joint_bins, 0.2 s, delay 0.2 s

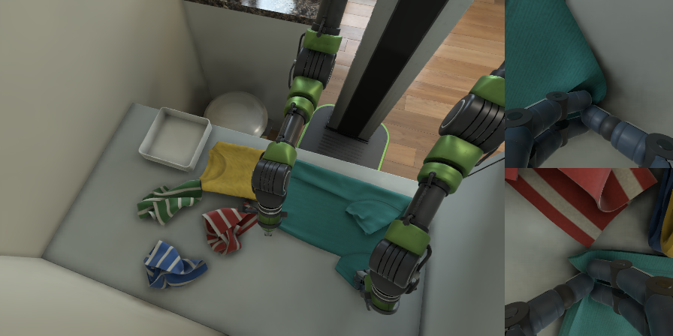R joints -4 27 70 11 -62 162, 682 -165 16, -6 -2 -100, -94 -34 7, 0, tips 0 -5 141, 12 7 144, -12 7 144. L joints -10 43 41 -27 -58 -130, 745 142 16, -5 -4 -100, 85 52 -7, 0, tips 0 2 140, 12 -7 144, -12 -5 144. Torso joints 638. Base. Camera 829 -108 831, -32 -20 -93, -43 90 -5

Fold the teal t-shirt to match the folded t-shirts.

128 127 132 128 125 129 0 128 128 128 128 128 128 128 128 128 128 125 138 130 122 125 0 128 128 128 128 128 128 128 128 128 128 128 128 128
